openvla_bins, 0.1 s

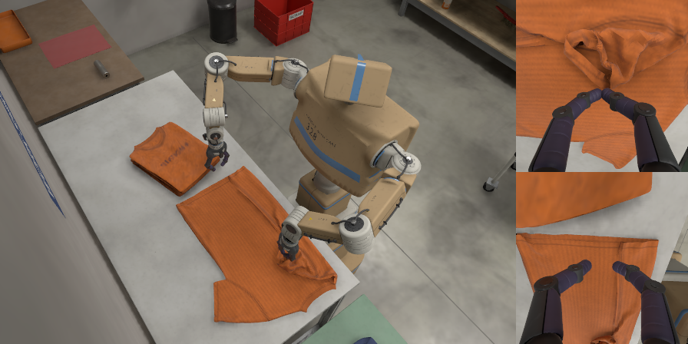R -171 -25 1751, -3 58 82, 80 -48 36, 28, tips 0 -23 146, 0 22 147. L 101 312 1575, -8 51 86, 59 72 -37, 0, tips 0 7 145, 0 -7 147. Base. Camera 1558, 3 -58 -82

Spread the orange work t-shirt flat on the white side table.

128 128 128 128 128 128 57 128 128 128 128 128 128 130 128 129 126 129 127 0 128 132 128 128 124 129 128 128 128
